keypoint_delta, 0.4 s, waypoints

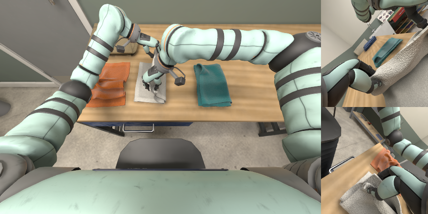R -25 382 235, 14 99 0, -99 14 0, 3, tips 14 35 103, 18 51 105, 4 49 105. L -23 381 402, 24 97 1, -97 24 0, 2, tips 14 -35 103, 18 -50 105, 4 -48 105. Base. Head 0 57. Camera 1285, 0 93 37, 100 0 0

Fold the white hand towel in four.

R463521504513496500522498500t504533479i498474486m500488494 L461523502527494501517493501t504466478i497527485m500512493 B500500500 E499500
